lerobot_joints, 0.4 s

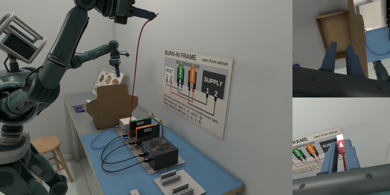R joints 125 56 -60 61 -105 72 1, 552 -483 716, 98 2 -18, 2 -100 0, 15. L joints 106 28 -80 53 -89 106 6, 599 241 367, 10 -5 -99, -34 -94 1, 19. Torso joints 421. Base. Camera 284 -1175 669, 33 89 -31, 94 -35 0
{"right_j1.pos": 125.5, "right_j2.pos": 55.9, "right_j3.pos": -60.2, "right_j4.pos": 61.0, "right_j5.pos": -105.4, "right_j6.pos": 71.8, "right_j7.pos": 0.6, "right_grip.pos": 13, "left_j1.pos": 106.2, "left_j2.pos": 27.9, "left_j3.pos": -80.2, "left_j4.pos": 53.0, "left_j5.pos": -88.9, "left_j6.pos": 106.0, "left_j7.pos": 6.4, "left_grip.pos": 17, "t1.pos": 421.0, "forward.pos": 0.0, "left.pos": 0.0, "turn_left.pos": 0.0}

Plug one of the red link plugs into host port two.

{"right_j1.pos": 120.0, "right_j2.pos": 61.4, "right_j3.pos": -55.3, "right_j4.pos": 66.4, "right_j5.pos": -92.3, "right_j6.pos": 72.4, "right_j7.pos": -6.0, "right_grip.pos": 0, "left_j1.pos": 106.2, "left_j2.pos": 28.0, "left_j3.pos": -80.2, "left_j4.pos": 53.1, "left_j5.pos": -88.9, "left_j6.pos": 106.0, "left_j7.pos": 6.4, "left_grip.pos": 17, "t1.pos": 421.0, "forward.pos": 0.2, "left.pos": 0.1, "turn_left.pos": 0.0}
